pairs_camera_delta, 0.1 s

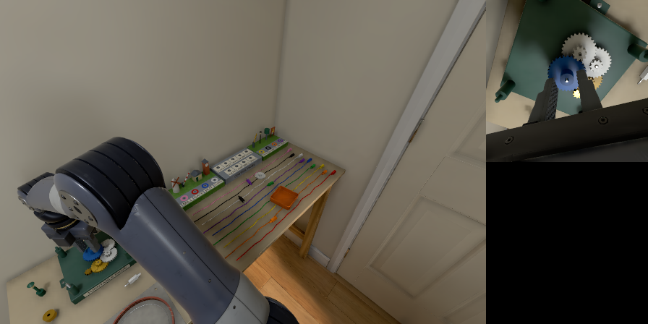R -438 242 616, -1 79 62, 100 2 -1, 28. Base. Camera 1428, 0 -79 -62

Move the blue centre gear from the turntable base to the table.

position x=+0 y=+8 z=+7 rotation rx=+0.0 ry=-0.1 rz=+0.1 grip=-28 | base forward=+0 left=+0 turn_left=+0.0
